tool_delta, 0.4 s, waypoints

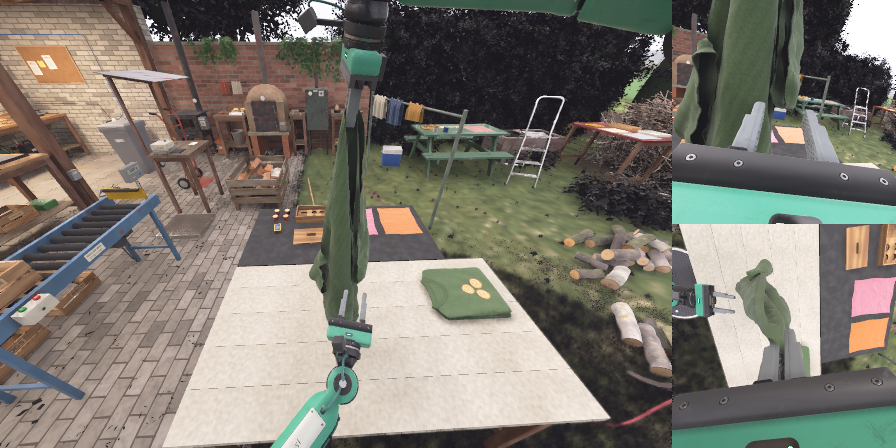R 29 100 502, -12 97 20, -12 -21 97, 3. L 54 543 392, 19 -26 95, 98 0 -20, 42. Base. Head -2 36. Camera 941, 0 59 81, 100 0 0

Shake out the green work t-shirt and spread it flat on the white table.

R500498498500500500497 L501500499500500500500 B500500500
